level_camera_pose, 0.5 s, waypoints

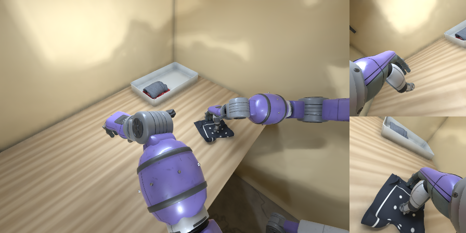R 189 581 506, 0 100 0, -32 0 95, 60, tips 15 9 124, 21 84 126, 4 84 125, -13 85 121. L -159 421 316, -21 97 15, 79 26 -55, 35, tips 15 -22 124, 21 -72 125, 4 -72 125, -12 -72 121. Base. Camera 596, 1 72 69, 100 -2 0
R547645376500600500468500595060t500500500i500500500m500500500r500500500 L460605329479597515579526445035t500500500i500500500m500500500r500500500 B500500500

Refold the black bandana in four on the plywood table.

R548646366500600500458500591060t500501500m500501501r500501500
